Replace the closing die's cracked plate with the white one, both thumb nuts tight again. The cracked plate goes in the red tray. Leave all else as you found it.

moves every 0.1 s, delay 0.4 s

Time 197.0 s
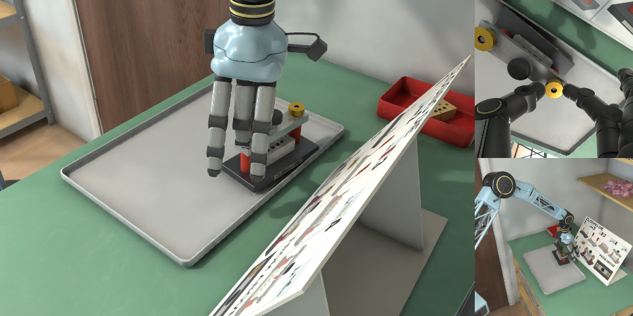C540 R503613403500600500483500401024t500475675i530596676m500523678r470598675e429476457

R500500500500451500500t500499500i500509495m500501500r500509495
R500500500501452500500i500516491m500502500r500515491
R500501499501452500500t500498500i500516490r500520487
R500502500501451500500i500515490r500517487
R500504501500451500500i500512491
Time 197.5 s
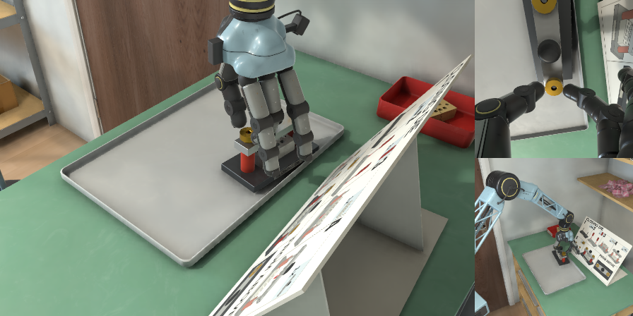C540 R503612403500600500563500422026t500474675i530597675m500524678r470598675e424473448

R500504500500455500500i500511492r500507494
R499502500501473500500r500505496
R499501500501491500500
hold
hold
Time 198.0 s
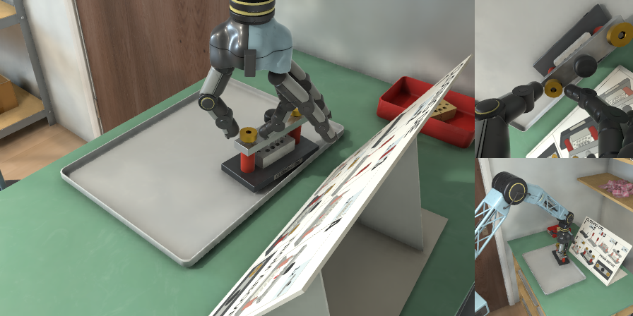C540 R504613403500600500600500503029t500473675i530619661m500525678r470620660e419473437

Rt500501500m500499500
R500500500500501501500t500504500m500496500
R501500500
R501500500499503500500t500504500m500496500
R500500499499514499500t500501500m500497499
R500500500500527500500t500506498i500498502m500489496r500496503
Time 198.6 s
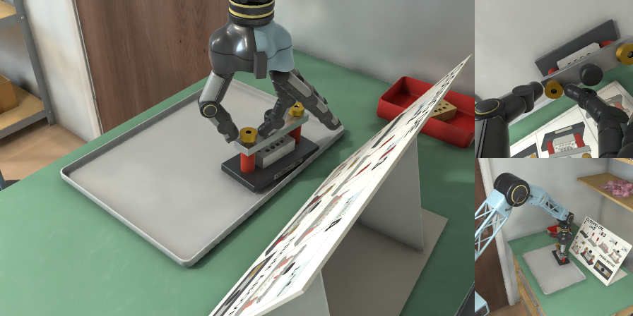C540 R503613403500600500598500519029t500472675i530624657m500525678r470625657e418473434

R500501500500538500500t500511496i500494505m500482493r500493506
R500500500499545500500t500513495i500491508m500480492r500493506
R500499500499548500500t500514495i500491507r500492506
R500500500500549500500i500492506m500481493r500492506
R500499500500549500500i500492506r500492506
